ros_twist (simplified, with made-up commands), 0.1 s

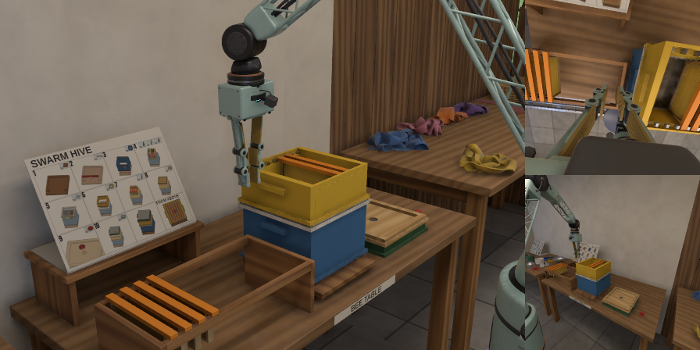R 726 229 356, -1 -2 -100, 0 -100 2, 25. Base. Camera -290 1264 874, 64 -69 -34, -73 -68 -1

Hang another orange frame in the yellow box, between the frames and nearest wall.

twist: {linear: {x: -0.012, y: 0.223, z: -0.059}, angular: {x: 0.00, y: 0.00, z: 0.00}}
gripper: {position: 0.025}
cmd_vel: {linear: {x: 0.000, y: 0.000}, angular: {z: 0.00}}
